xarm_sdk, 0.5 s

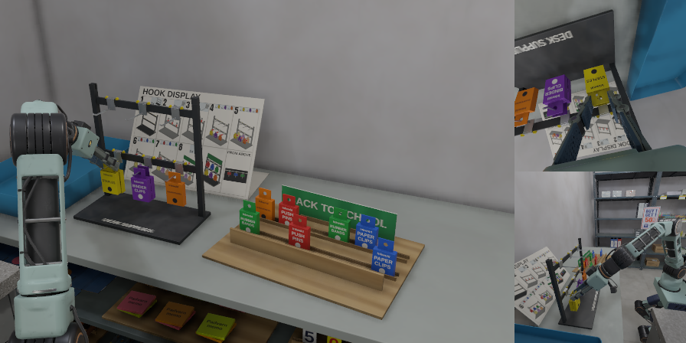R 620 372 149, 71 5 -70, -6 100 1, 34. Base. Camera -437 -622 780, 81 41 -43, 45 -89 -1
arm.set_servo_cartesian([620.2, 371.7, 149.1, 179.5, 45.6, -177.0])
arm.set_gripper_position(212)
base.move(0.0, 0.0, 0.0)

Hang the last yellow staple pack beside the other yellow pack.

arm.set_servo_cartesian([620.1, 371.3, 149.1, 179.5, 45.6, -177.0])
arm.set_gripper_position(318)
base.move(0.0, -0.2, 0.0)
